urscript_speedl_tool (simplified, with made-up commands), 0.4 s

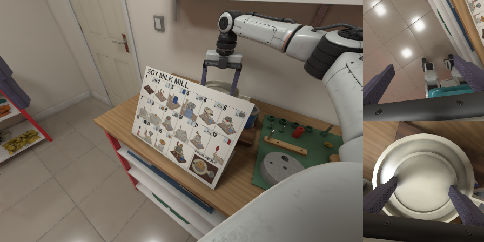R 158 342 557, 0 100 -1, 97 0 -25, 112. L -299 120 143, 0 100 0, 87 0 50, 128. Base. Head -30 43. Camera 494, 0 68 73, 100 0 0

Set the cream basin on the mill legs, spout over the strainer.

right: speedl(in_tool([-0.001, 0.001, 0.000, -0.01, -0.01, 0.00]), a=5)
right: rq_move(53)
left: speedl(in_tool([0.000, 0.000, 0.000, 0.00, 0.00, 0.00]), a=5)
left: rq_move(0)
set_base([0.000, 0.000, 0.000])
set_head([0.00, 0.00])
